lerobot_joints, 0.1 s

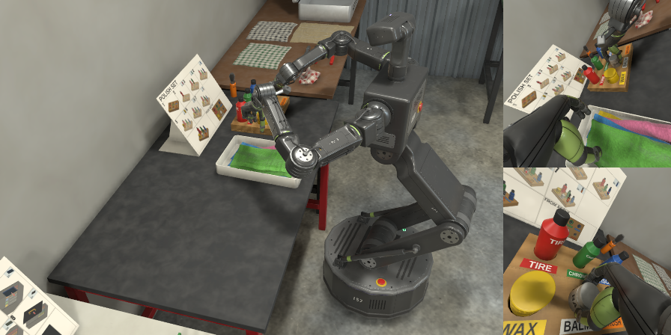R joints 100 15 -103 84 -118 76 -93, 586 -29 65, 1 0 -100, 98 -20 1, 40, tips 16 18 124, 24 73 126, 6 74 125, -10 43 56, -22 42 51. L joints 82 69 -57 109 91 -78 6, 468 283 178, 1 0 -100, -83 55 -1, 61, tips 15 -9 124, 24 -84 125, 7 -85 125, -10 -40 66, -22 -39 59. Torso joints 338. Base. Camera -356 1647 1206, 42 -67 -61, -87 -49 -6
{"right_j1.pos": 99.6, "right_j2.pos": 15.2, "right_j3.pos": -102.9, "right_j4.pos": 84.4, "right_j5.pos": -117.7, "right_j6.pos": 75.9, "right_j7.pos": -93.2, "right_grip.pos": 42, "right_thumb_x.pos": 15.9, "right_thumb_y.pos": 18.3, "right_thumb_z.pos": 124.2, "right_index_x.pos": 23.7, "right_index_y.pos": 73.2, "right_index_z.pos": 125.6, "right_middle_x.pos": 6.4, "right_middle_y.pos": 73.7, "right_middle_z.pos": 125.4, "right_ring_x.pos": -10.3, "right_ring_y.pos": 42.8, "right_ring_z.pos": 56.0, "right_little_x.pos": -22.1, "right_little_y.pos": 42.1, "right_little_z.pos": 50.9, "left_j1.pos": 81.7, "left_j2.pos": 68.7, "left_j3.pos": -56.8, "left_j4.pos": 108.9, "left_j5.pos": 91.1, "left_j6.pos": -77.9, "left_j7.pos": 6.3, "left_grip.pos": 63, "left_thumb_x.pos": 15.2, "left_thumb_y.pos": -9.1, "left_thumb_z.pos": 124.3, "left_index_x.pos": 24.1, "left_index_y.pos": -84.5, "left_index_z.pos": 125.4, "left_middle_x.pos": 6.8, "left_middle_y.pos": -84.8, "left_middle_z.pos": 125.3, "left_ring_x.pos": -9.8, "left_ring_y.pos": -40.1, "left_ring_z.pos": 65.7, "left_little_x.pos": -21.8, "left_little_y.pos": -38.9, "left_little_z.pos": 59.2, "t1.pos": 338.2, "forward.pos": 0.0, "left.pos": 0.0, "turn_left.pos": 0.0}

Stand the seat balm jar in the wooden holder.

{"right_j1.pos": 99.3, "right_j2.pos": 15.1, "right_j3.pos": -103.1, "right_j4.pos": 84.3, "right_j5.pos": -118.0, "right_j6.pos": 75.6, "right_j7.pos": -93.1, "right_grip.pos": 26, "right_thumb_x.pos": 17.2, "right_thumb_y.pos": 33.1, "right_thumb_z.pos": 121.2, "right_index_x.pos": 22.8, "right_index_y.pos": 65.5, "right_index_z.pos": 124.3, "right_middle_x.pos": 6.3, "right_middle_y.pos": 66.2, "right_middle_z.pos": 123.4, "right_ring_x.pos": -10.6, "right_ring_y.pos": 42.3, "right_ring_z.pos": 55.8, "right_little_x.pos": -21.7, "right_little_y.pos": 42.1, "right_little_z.pos": 50.8, "left_j1.pos": 81.7, "left_j2.pos": 68.7, "left_j3.pos": -56.8, "left_j4.pos": 108.9, "left_j5.pos": 91.1, "left_j6.pos": -77.9, "left_j7.pos": 6.3, "left_grip.pos": 63, "left_thumb_x.pos": 15.2, "left_thumb_y.pos": -8.8, "left_thumb_z.pos": 124.3, "left_index_x.pos": 24.1, "left_index_y.pos": -84.7, "left_index_z.pos": 125.4, "left_middle_x.pos": 6.7, "left_middle_y.pos": -84.9, "left_middle_z.pos": 125.3, "left_ring_x.pos": -9.8, "left_ring_y.pos": -40.1, "left_ring_z.pos": 65.8, "left_little_x.pos": -21.6, "left_little_y.pos": -38.9, "left_little_z.pos": 59.3, "t1.pos": 338.2, "forward.pos": 0.0, "left.pos": 0.1, "turn_left.pos": 0.0}
